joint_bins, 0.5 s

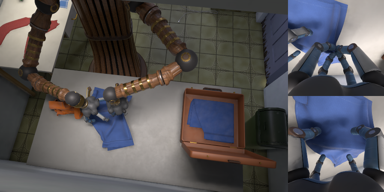R joints 42 51 -84 113 63 -90 20, 589 -7 85, 1 35 -94, 72 65 25, 129, tips 0 -75 179, 74 0 179, 0 74 179, -74 0 179. L joints 39 92 -105 115 84 -79 31, 592 132 134, 0 7 -100, -70 71 5, 4, tips 0 11 177, 16 0 177, -3 -13 175, -8 0 175. Torso joints 345. Base. Camera 980 304 1477, -34 -2 -94, 1 100 -2

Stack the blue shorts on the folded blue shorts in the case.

126 122 125 122 123 135 124 169 128 128 128 128 128 128 128 128 128 128 128 128 128 128 128 128 128 128 128 0 128 128 128 128 128 128 128 128 128 128 128 128 128 128 128 128
